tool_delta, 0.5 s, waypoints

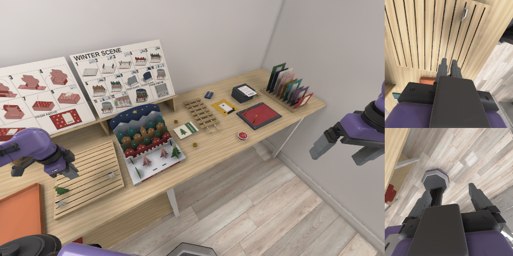R 372 341 215, 0 100 0, 99 0 -16, 94. L -468 568 277, 0 100 0, 50 0 -87, 13. Base. Camera 701, 0 74 68, 100 0 0

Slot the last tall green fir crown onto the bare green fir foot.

R500500500 L414490519500500501500 B500500500
